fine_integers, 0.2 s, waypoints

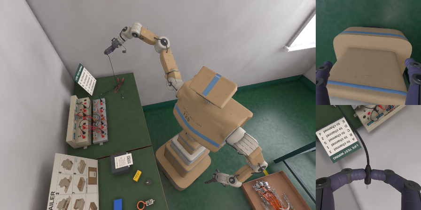R 292 -769 1242, 77 -27 -58, 60 61 52, 4, tips 0 -11 129, 0 10 129. L 26 314 502, -13 -23 -96, 99 7 -15, 126, tips 0 75 146, 0 -74 147. Base. Camera 592 222 1890, -39 -47 -80, -79 62 2
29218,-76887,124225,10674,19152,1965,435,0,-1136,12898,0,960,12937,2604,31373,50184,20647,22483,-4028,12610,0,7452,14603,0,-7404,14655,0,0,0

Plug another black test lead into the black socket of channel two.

30462,-76497,127509,8836,19178,1257,0,0,224,11985,0,-1255,11410,2583,31375,50186,20652,22492,-4011,12610,0,7454,14602,0,-7404,14655,-2,16,-1
